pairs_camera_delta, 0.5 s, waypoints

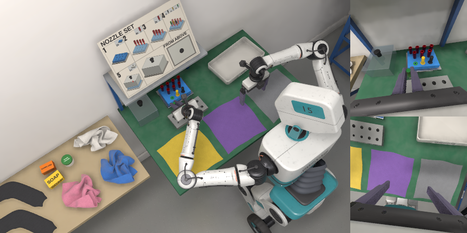R 390 -108 1815, 9 46 88, 81 -55 20, 128. L -6 -67 1913, -38 -23 89, 81 -55 20, 14. Base. Camera 1763, -9 -46 -88

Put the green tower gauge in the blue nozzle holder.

R: position x=+0 y=+0 z=+0 rotation rx=-0.1 ry=+0.0 rz=+0.0 | L: position x=-15 y=-60 z=+39 rotation rx=+0.3 ry=-0.3 rz=+0.1 grip=-5 | base forward=+0 left=+0 turn_left=+0.0
